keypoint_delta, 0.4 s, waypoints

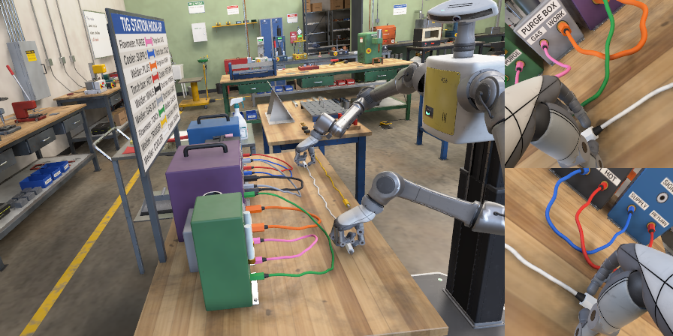R 203 644 1649, 0 100 0, -100 0 -8, 11, tips 17 32 122, 18 70 124, 7 47 80, -11 43 71. L 236 643 936, 0 100 0, 100 0 -1, 10, tips 17 -32 122, 18 -69 124, 7 -47 80, -11 -43 72. Base. Camera 650, -3 36 93, 100 9 0

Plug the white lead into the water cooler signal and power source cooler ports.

R500506499492500500507500501t500506499i501495499m499500500r500500499 L500506500490501500510500499t501492498i501507497m500500499r500500499 B500500500
